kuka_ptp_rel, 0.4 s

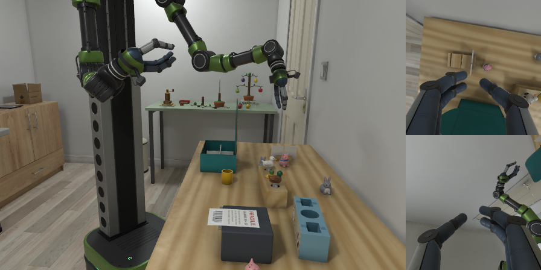R joints 23 2 91 135 -59 127, 582 -216 453, 44 87 25, -55 47 -69, 22, tips 0 -20 145, 12 19 147, -12 19 147. L joints 10 28 75 26 -76 117, 698 309 253, 11 18 -98, 67 -74 -6, 22, tips 0 20 145, 12 -19 147, -12 -19 146. Torso joints 803. Base. Camera 1280 -813 423, -66 71 -24, 73 68 1

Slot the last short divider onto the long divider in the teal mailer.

R: PTP_REL {A1 -0.01, A2 0.04, A3 -0.47, A4 0.17, A5 -0.30, A6 -0.35}
R: GRIP(21.9)
L: PTP_REL {A1 0.00, A2 -0.04, A3 -0.54, A4 0.07, A5 0.52, A6 -0.26}
L: GRIP(21.5)
SET_torso({t1 -22.7})
